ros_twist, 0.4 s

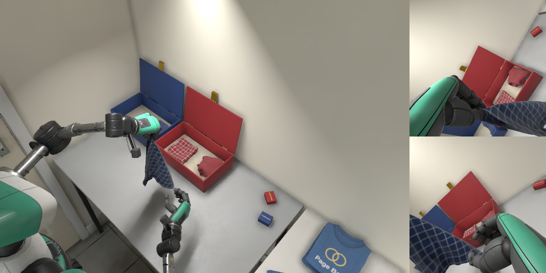R 537 -56 174, 29 94 -19, 96 -29 0, 24, tips 15 28 124, 21 67 125, 4 67 125, -12 68 121, -28 70 109. L 577 68 371, 20 32 -92, -95 28 -11, 0, tips 15 -42 125, 21 -52 126, 4 -50 125, -13 -47 122, -27 -49 110. Base. Camera 136 -615 1205, 50 47 -73, 68 -73 -1

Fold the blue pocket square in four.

right_twist: {linear: {x: -0.011, y: 0.011, z: 0.011}, angular: {x: -0.08, y: 0.04, z: -0.13}}
right_gripper: {position: 0.026}
right_thumb: {thumb_x: 0.000, thumb_y: 0.000, thumb_z: 0.000}
right_index: {index_x: 0.000, index_y: 0.000, index_z: 0.000}
right_middle: {middle_x: 0.000, middle_y: 0.000, middle_z: 0.000}
right_ring: {ring_x: 0.000, ring_y: 0.000, ring_z: 0.000}
right_little: {little_x: 0.000, little_y: 0.000, little_z: 0.000}
left_twist: {linear: {x: 0.005, y: 0.009, z: -0.002}, angular: {x: -0.05, y: -0.01, z: 0.26}}
left_gripper: {position: 0.000}
left_thumb: {thumb_x: 0.000, thumb_y: 0.000, thumb_z: 0.000}
left_index: {index_x: 0.000, index_y: 0.000, index_z: 0.000}
left_middle: {middle_x: 0.000, middle_y: 0.000, middle_z: 0.000}
left_ring: {ring_x: 0.000, ring_y: 0.000, ring_z: 0.000}
left_little: {little_x: 0.000, little_y: 0.000, little_z: 0.000}
cmd_vel: {linear: {x: 0.000, y: 0.000}, angular: {z: 0.000}}
